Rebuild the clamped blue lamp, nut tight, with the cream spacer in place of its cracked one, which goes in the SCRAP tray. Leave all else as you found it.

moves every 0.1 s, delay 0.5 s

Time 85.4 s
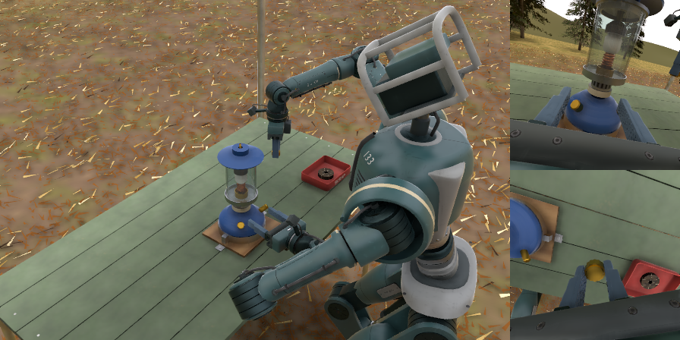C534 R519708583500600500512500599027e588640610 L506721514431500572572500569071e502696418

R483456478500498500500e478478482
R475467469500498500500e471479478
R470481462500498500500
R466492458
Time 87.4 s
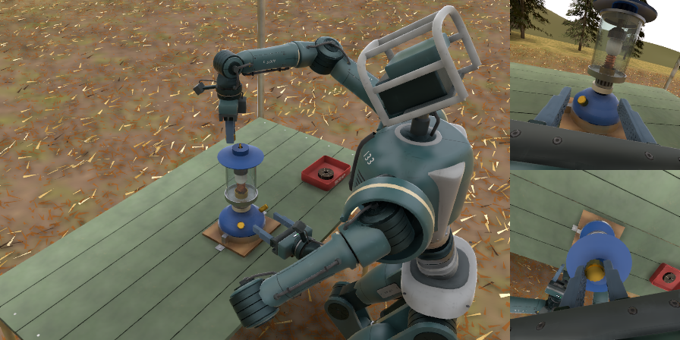C534 R484670537500600500503500600027e551621572 L509720509431500572572500569071e503695414

hold
R504500500
R509501500
R514501500
R515501500
R511502500
R506504500
R502504501 L499501500
R501503501
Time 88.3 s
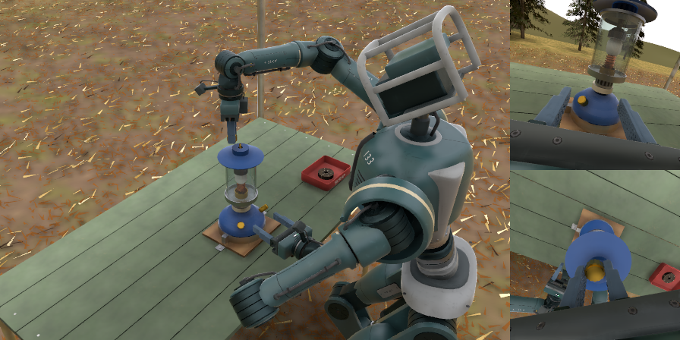C534 R486670537500600500502500600027e552621573 L509720509431500572572500569071e503695414

R500502500
R500503499
R500503500
R500503500
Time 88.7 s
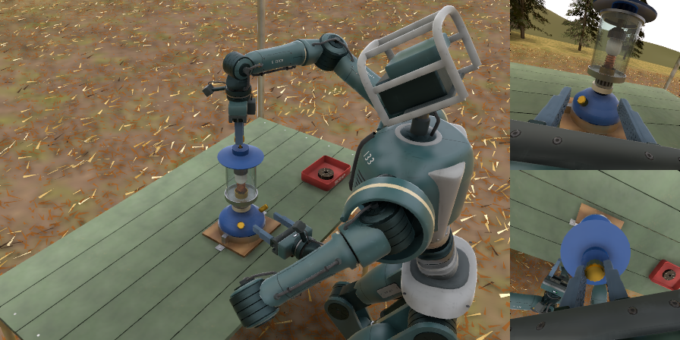C534 R490671537500600500502500600027e554620577 L509720509431500572572500569071e503695414

R500503500
R500503500
hold
hold
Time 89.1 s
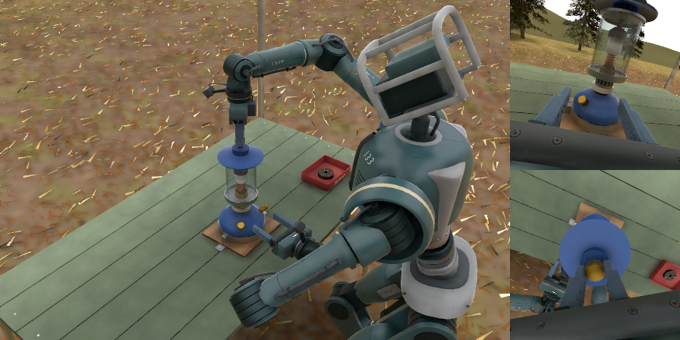C534 R491672537500600500502500600027e554621577 L509720509431500572572500569071e503695414

hold
R500502500
R500504500500504500500
R500503501501523500500
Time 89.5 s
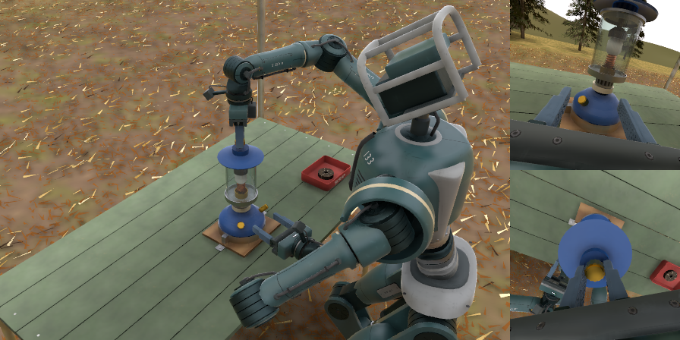C534 R491674537500600500502500600027e554621578 L509720509431500572572500569071e503695414

R500502501500543500500e503491496
R500502501500554499500 L500500500
R500502501501557499500
R500502501501557499500
R500502501501557499500e504488493
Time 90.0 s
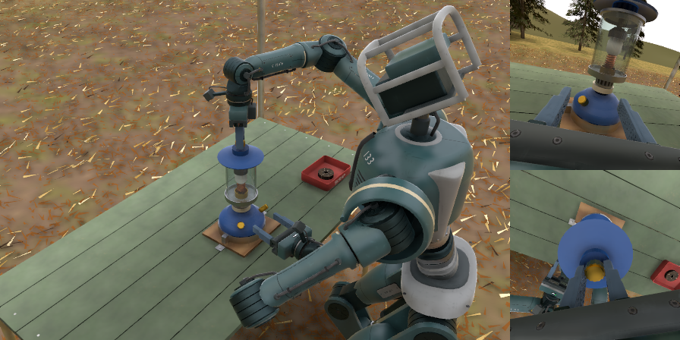C534 R491674537500600500504500600027e554622578 L509720509431500572572500569071e503695414

R500502502500557499500
R501502502500557499500
R501502502501557499500e504488490
R501502502501557498500
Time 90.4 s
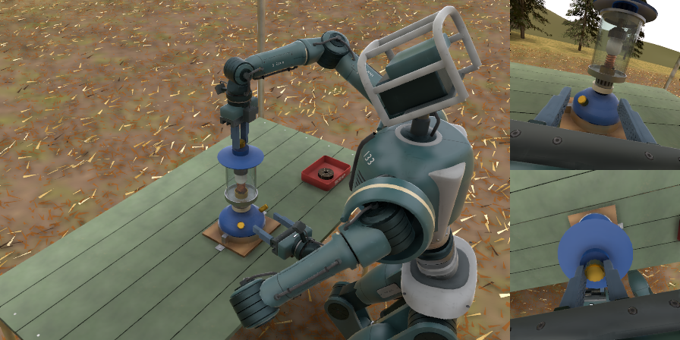C534 R491674537500600500566500575027e555618576 L509720508431500572572500569071e503695413

R501502502500557498500
R501502502500557499500e503488488
R501502502500557499500e502492492
R501502502500557498500e500497496
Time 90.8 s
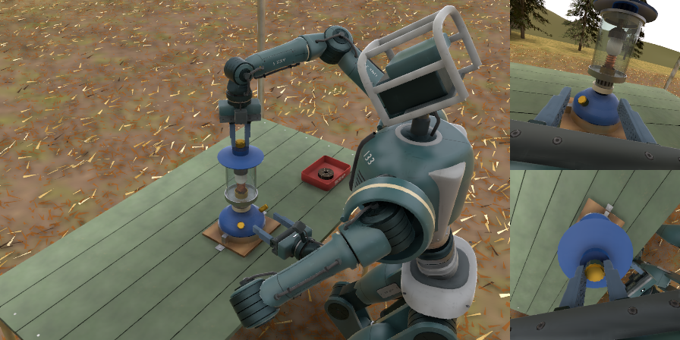C534 R491674537499600499600501504027e557614574 L509720508431500572572500569071e503695413

R501502501500557498500e499500500
R501502501500557498500e499501501
R501502501500557499500
R501502501500557499500e500501501
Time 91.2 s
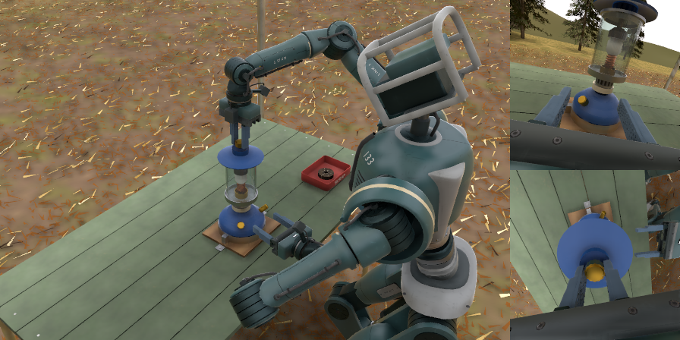C534 R491674537499600500572500431027e559609569 L509720508431500572572500569071e503695414

R501502501500557499500
R501502501499557499500e500502502
R501502501500557499500e499503502
R501502501499557499500
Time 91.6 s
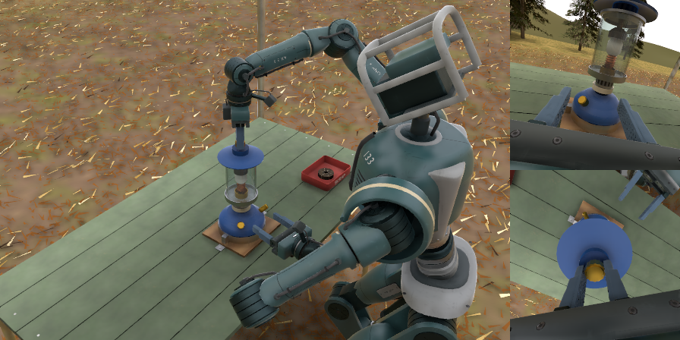C534 R491675537499600500500500400027e559608568 L509720508431500572572500569071e503695414

R501502501499557499500e500501501
R501502501500557499500e499501500
R501502501500557498500e499501501
R501502501500553498500
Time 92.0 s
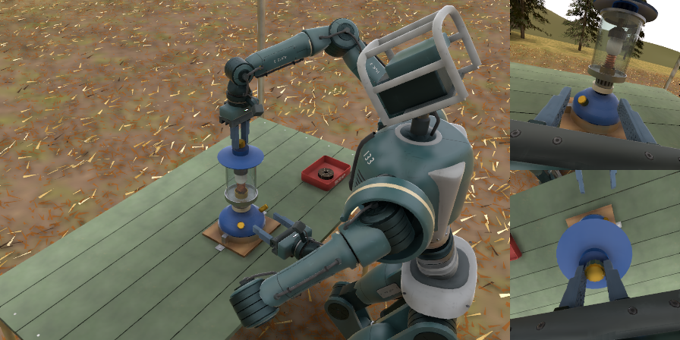C534 R491675537499600500428499431027e559607568 L509720508431500572572500569071e503695414

R500502501500534499500
R500502501500514499500
hold
hold
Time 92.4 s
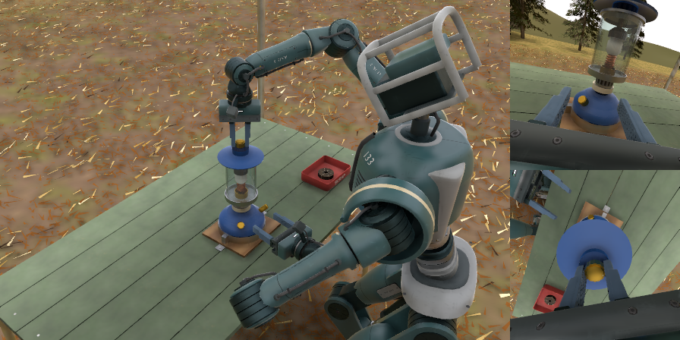C534 R491675537499600500400499505027e559608568 L509720508431500572572500569071e503695413

R500502501500499499510 L500500500
R500502501500499499509
hold
R501500500500500500500
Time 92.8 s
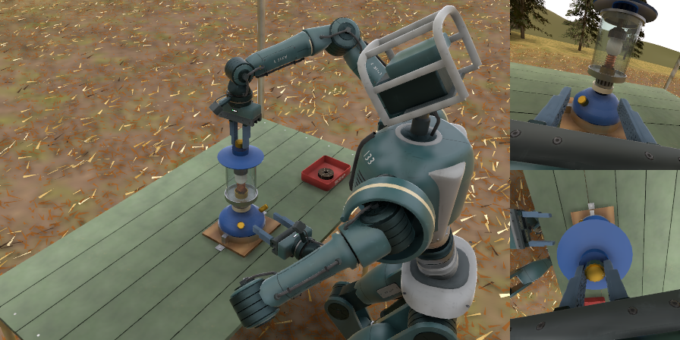C534 R491675537499600500415499552027e559606567 L509720508431500572572500569071e503695414

R501500500500497500500
R500500500500478500500
R500500500500457500500
R500500500500446501500
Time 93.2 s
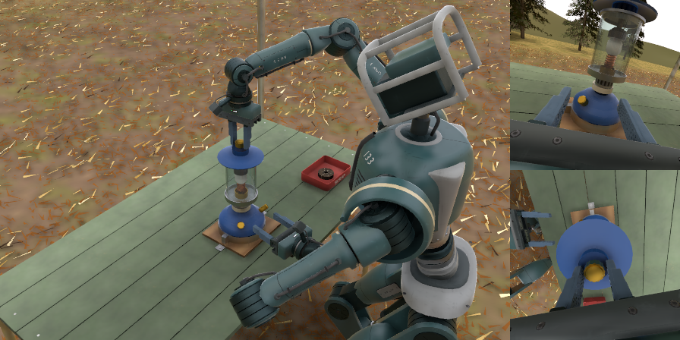C534 R491675538500600500415500552036e559606567 L509720509431500572572500569071e503695414

R500499500500444501500
R500499500500444500500
R500500500500443500500
R500500500500444501500
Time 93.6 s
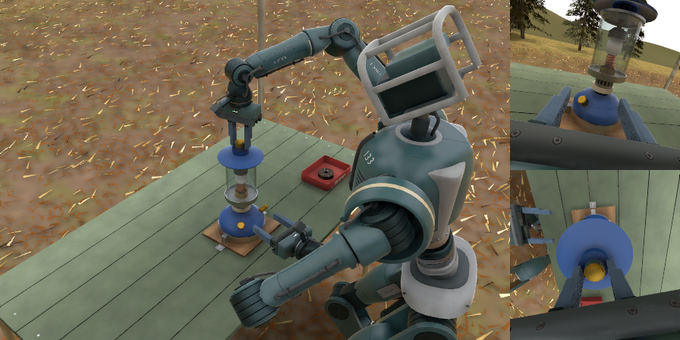C534 R491675538500600500409500541036e559607568 L509720508431500572572500569071e503695413

R500500500500444501500e498509506
R500500500500444500500
R500500499500443500500
R500500500500443500500
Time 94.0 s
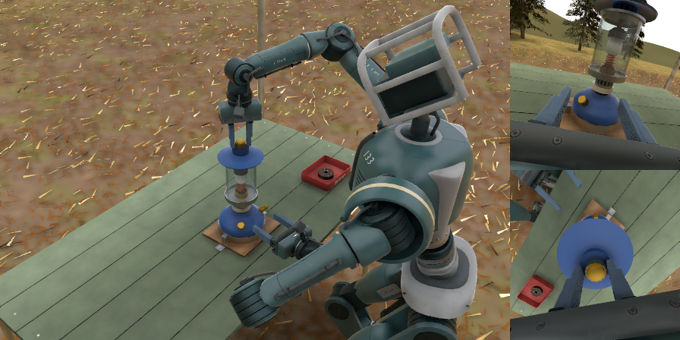C534 R491675538500600500406500465036e557612573 L509720508431500572572500569071e503695413

R500500500499444501500
R500499500499444501500e497507504
R500500500500444500500
R500499500500443500500
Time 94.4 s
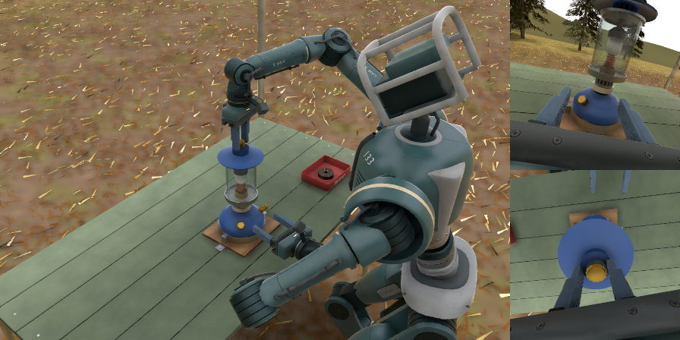C534 R491675538500600500460500408036e556617575 L509720508431500572572500569071e503695413

R500500499500443500500
R500500500500444501500
R500500500500444501500e498507503
R500500500500444500500
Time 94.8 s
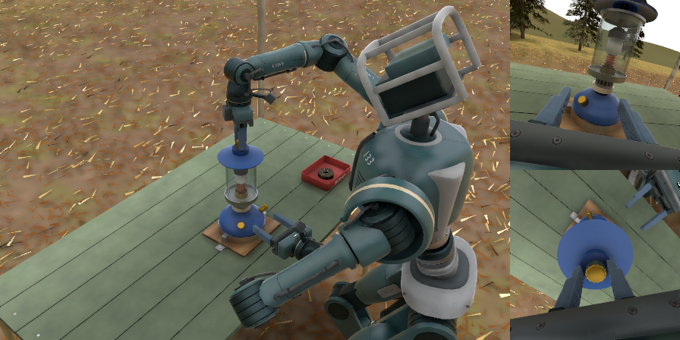C534 R491675538500600499538500408036e555621578 L509720508431500572572500569071e503695413

R500500500500444500500
R500500500499443500500
R500500500499443500500e499506502
R500500500500444501500
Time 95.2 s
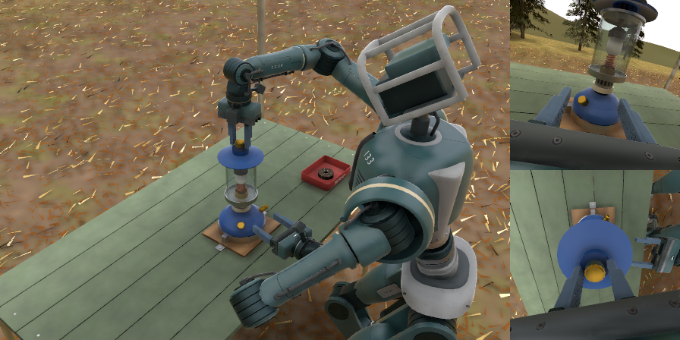C534 R491675537500600500593500464036e553625579 L509720508431500572572500569071e503695413

R500500500500444501500
R500500500500444500500
R500499500500448500500
R500500499500466500500
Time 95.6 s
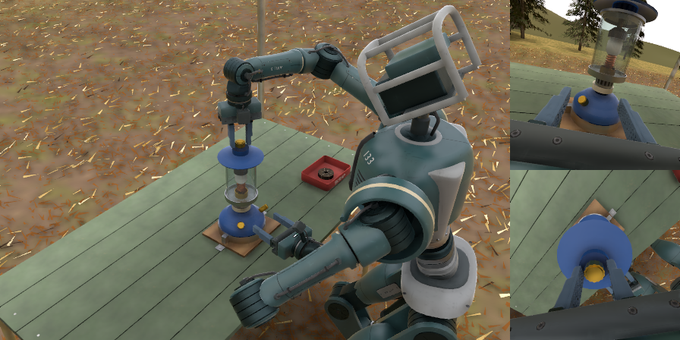C534 R491675537500600500591500542036e552629580 L509720508431500572572500569071e503695413

R500500500500486500500
hold
R500500500500500500464
hold
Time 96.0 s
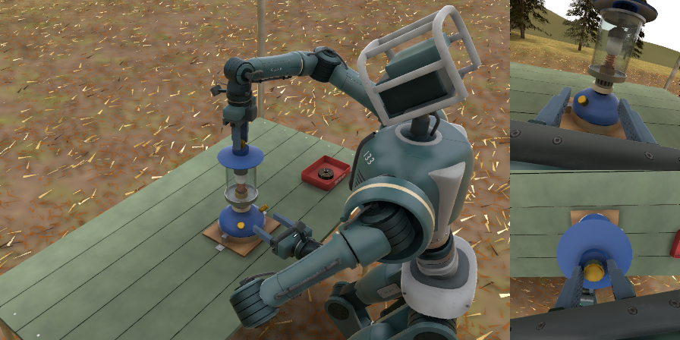C534 R491674538500600500532500595036e551632581 L509720508431500572572500569071e503695413

hold
hold
R500500501500504500500
R500500501500523500500e502494499
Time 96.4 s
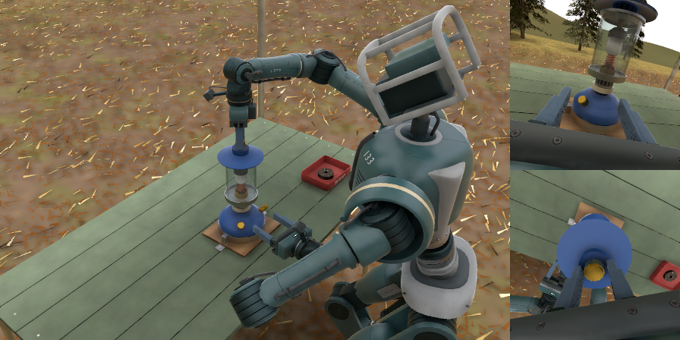C534 R491674537500600500502500600036e550633581 L509720508431500572572500569071e503695413

R500500501501543500500
R500500501501554500500
R500500501500557499500
R500500501500558499500
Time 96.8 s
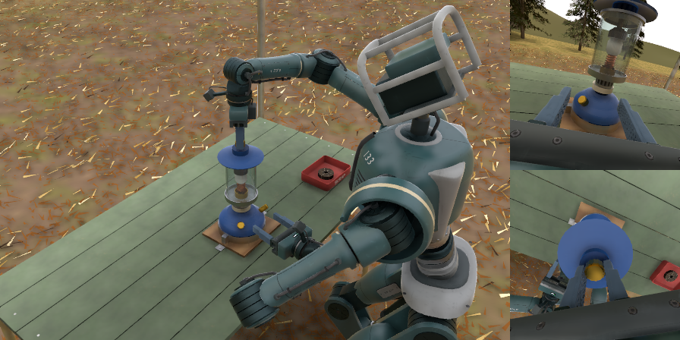C534 R491674537500600500502500600027e550633581 L509720508431500572572500569071e503695413

R500500501501557499500
R501500501501557499500e503490498
R501500501501557499500
R501500501500557499500
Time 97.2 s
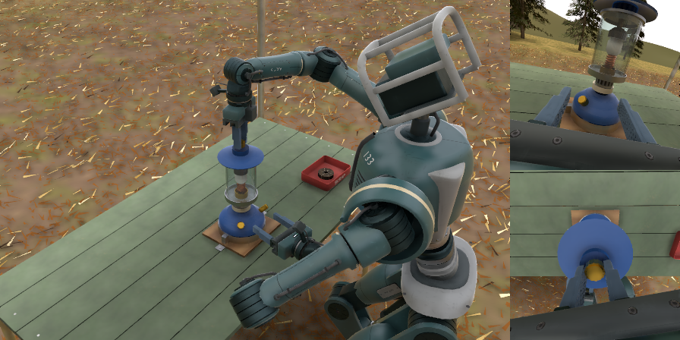C534 R491674537500600500549500587027e551631580 L509720508431500572572500569071e503695413

R501500501500556499500
R501500501500557498500e503489495
R501500501500557498500
R501500501500557498500
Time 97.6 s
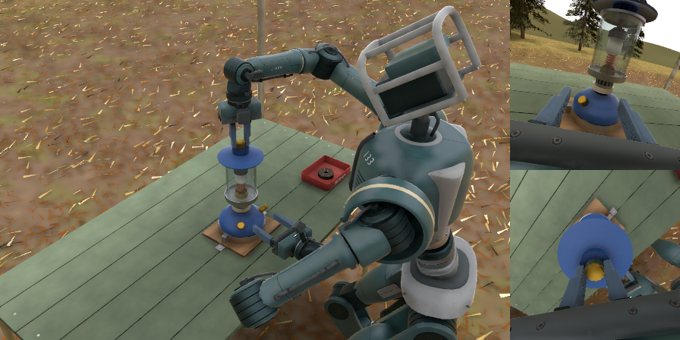C534 R491674537500600500597500524027e552628580 L509720508431500572572500569071e503695413

R502500501500557499500
R502500501500557499500
R502500501500557498500
R502500501500557498500
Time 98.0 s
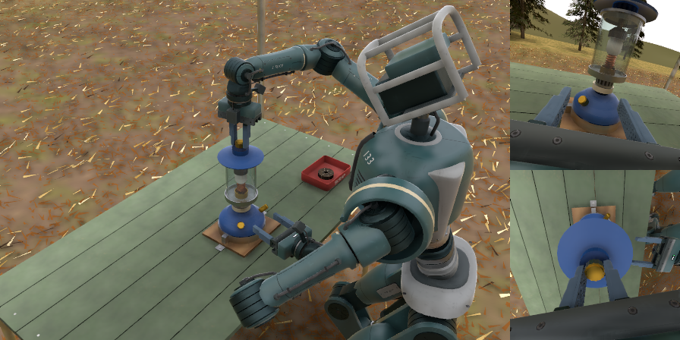C534 R491674537499600500584501447027e553624579 L509720508431500572572500569071e503695413

R502500501500557499500e504487493
R502500500500557499500
R502500500500557499500
R501500500500557499500
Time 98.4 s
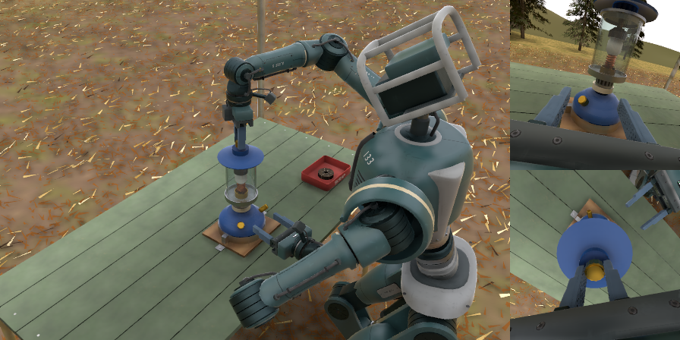C534 R491674537499600500520500402027e555620577 L509720508431500572572500569071e503695413

R501500500500556499500
R501500500500556499500
R501500500500556499500e504487488
R501500500500557499500
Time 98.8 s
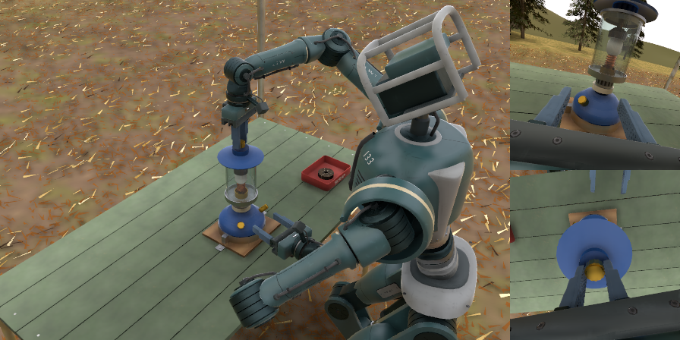C534 R491675537499600500443500418027e556616575 L509720508431500572572500569071e503695413

R501500500500553499500
R501500500500534499500
R501500500499513499500
hold
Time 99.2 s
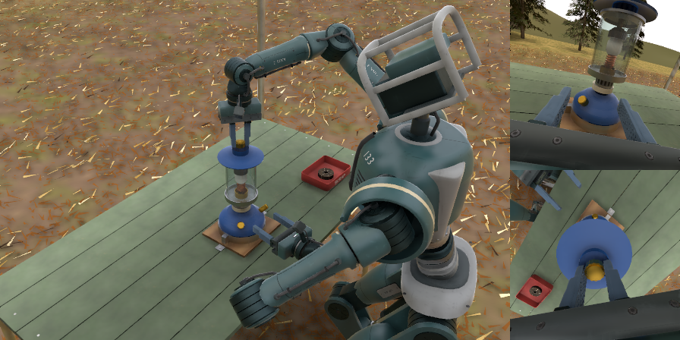C534 R491675537499600500401499484027e558611572 L509720508431500572572500569071e503695413

hold
R500500500500500499510
R500500500500500499509
hold
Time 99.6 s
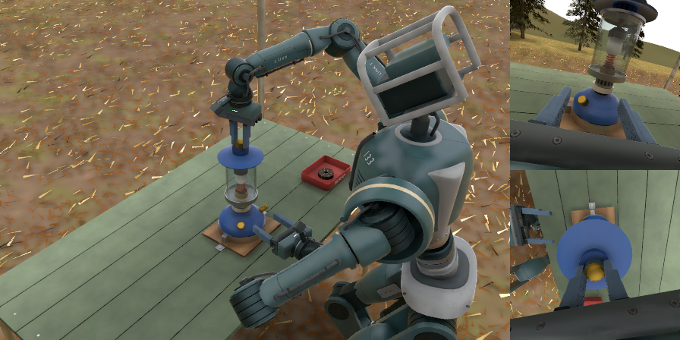C534 R491675537499600501414499550027e559607568 L509720508431500572572500569071e503695413

hold
R500500500500488500500
R500500500500467500500
R500500500500450500500
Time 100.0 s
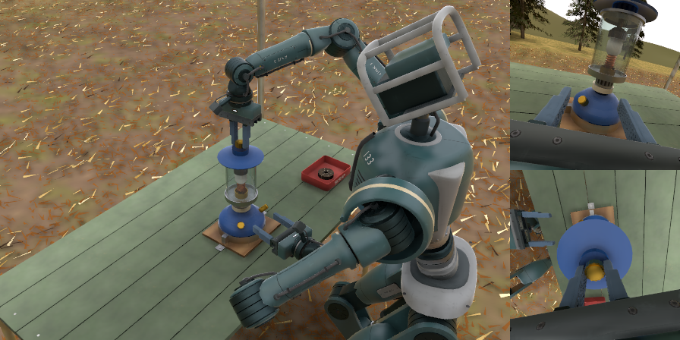C534 R491675537499600500415499552027e559607567 L509720508431500572572500569071e503695413

R500500500500444500500
R500500500499444501500e498509510
R500500500499444501500
R501500500500444501500
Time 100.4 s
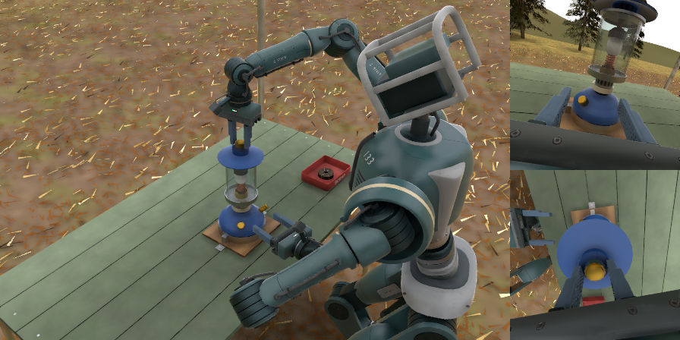C534 R491675537500600500412500547036e559607568 L509720508431500572572500569071e503695413

R500501500500444500500
R500500500500444500500
R500500500500444501500
R500500500500443501500e498508505
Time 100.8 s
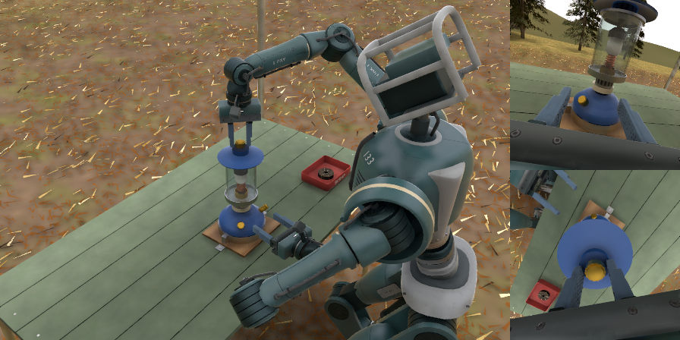C534 R491675537500600500403500475036e557612572 L509720508431500572572500569071e503695413

R500500500500443501500
R500500500500444500500
R500500500500444500500
R500500500500444500500
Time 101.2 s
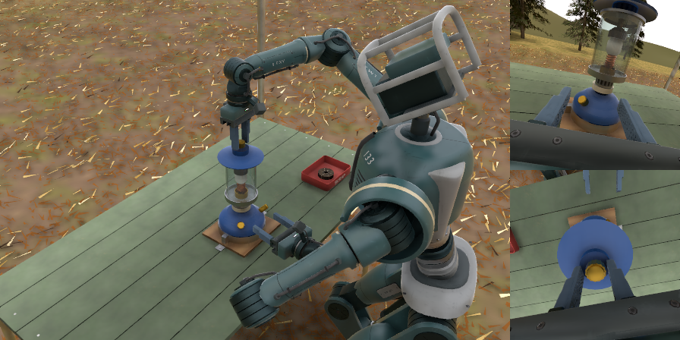C534 R491675537500600500451500413036e556617575 L509720508431500572572500569071e503695413

R500500500500444501500e498508503
R500500500499444501500
R500500500499444500500
R500500501500444500500
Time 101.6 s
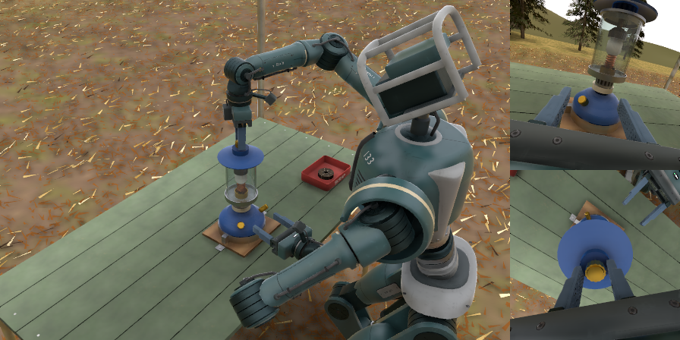C534 R491675537500600500530500404036e555621578 L509720508431500572572500569071e503695413

R500501500500444501500e498506502
R500500500500444501500
R500500500500444500500
R500500500500444500500
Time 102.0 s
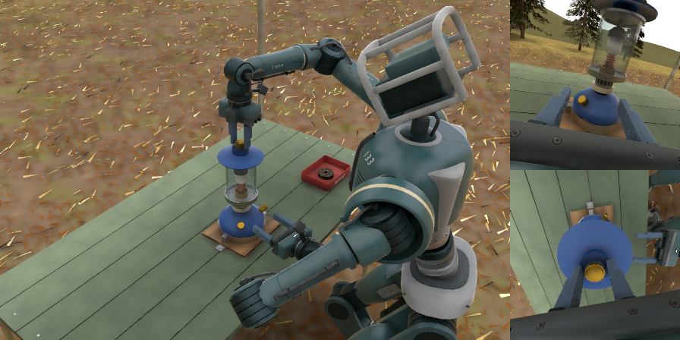C534 R491675537500600500589500455036e553625579 L509720508431500572572500569071e503695413

R500500500500444500500
R500500500500444501500e498504501
R500500500500443501500
R500500500500455500500
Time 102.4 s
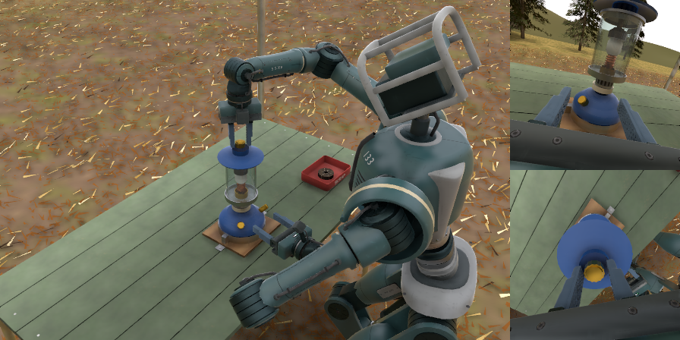C534 R491675537500600500594500533036e552628580 L509720508431500572572500569071e503695413

R500501500500477500500
hold
hold
R500499500500500500464
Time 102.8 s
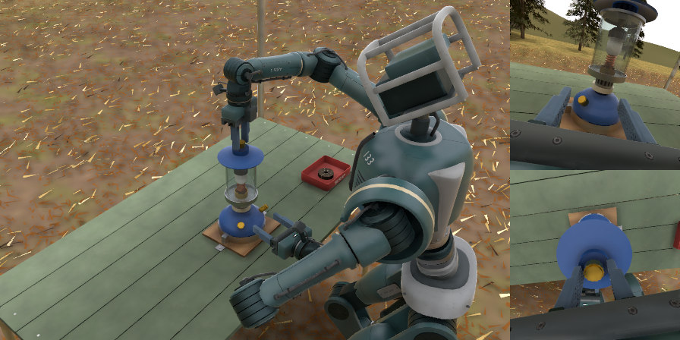C534 R491675538500600500542500591036e551631581 L509720508431500572572500569071e503695413

hold
hold
R500500501
hold
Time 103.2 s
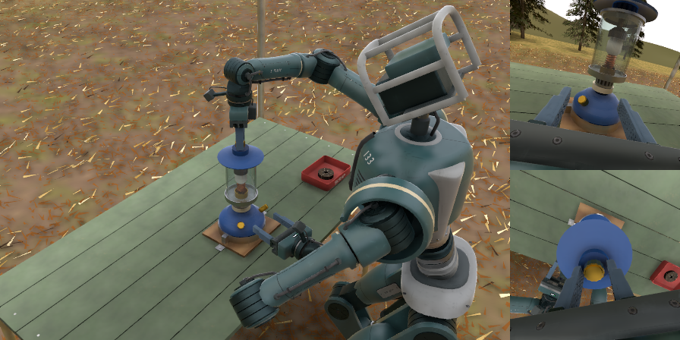C534 R491675537500600500502500600036e551633581 L509720508431500572572500569071e503695413

hold
R500500501500512500500
R500500501500534499500
R500500501500550499500
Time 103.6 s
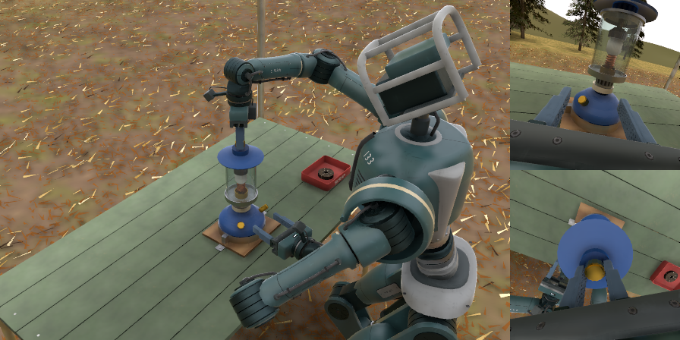C534 R491675537500600500502500600027e551633581 L509720508431500572572500569071e503695413

R500500501500556499500e503491498
R500500501501557499500
R500500501501558499500
R500500501501557499500
R501500501501557499500
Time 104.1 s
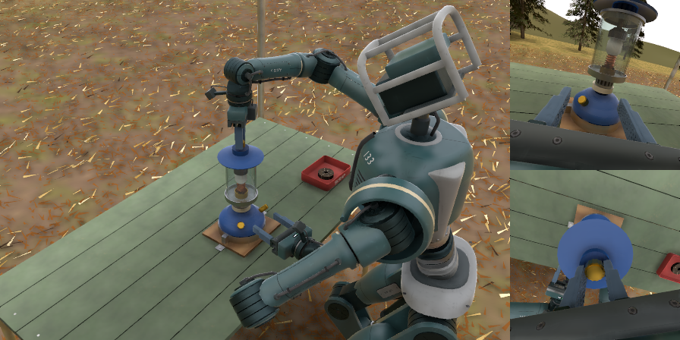C534 R491675537500600500522500597027e551632581 L509720508431500572572500569071e503695413

R501500501500557499500
R501500501500557499500e503489497
R501500501500557499500
R501500501500557498500
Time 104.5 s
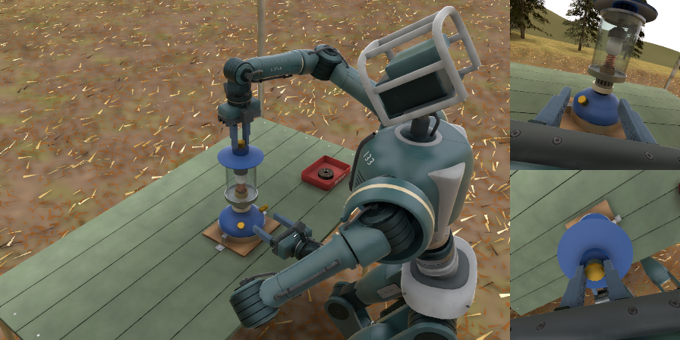C534 R491675537500600500586500552027e552629580 L509720508431500572572500569071e503695413

R501500501500556498500
R501500501500557498500
R501500501500557499500
R502500501500557499500e504488495
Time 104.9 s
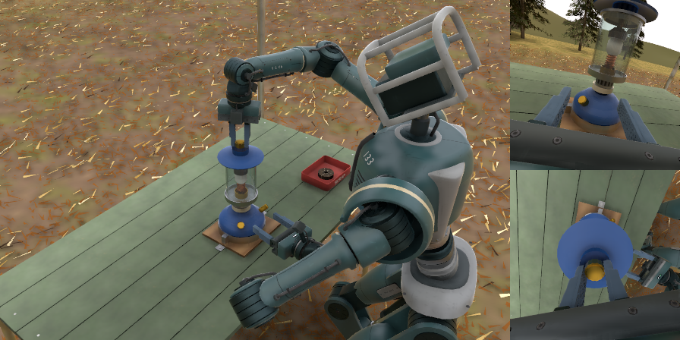C534 R491675537499600500597501474027e553626580 L509720508431500572572500569071e503695413

R502501501500557499500
R502501501500556499500
R502501500500556499500
R502501500499557499500
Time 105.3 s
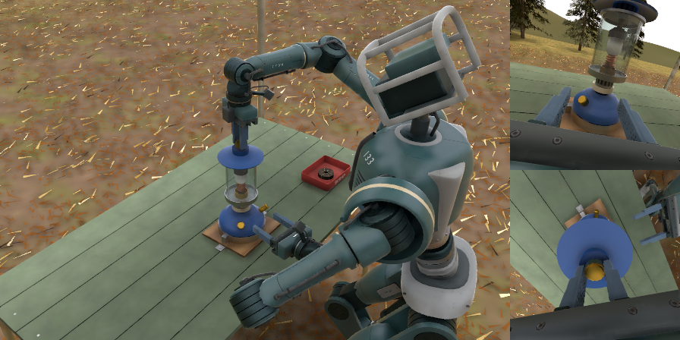C534 R491675537499600500548500412027e554622578 L509720508431500572572500569071e503695413

R501501500499557499500
R501501500499557499500e504487491
R501501500500557499500
R501501500500556499500
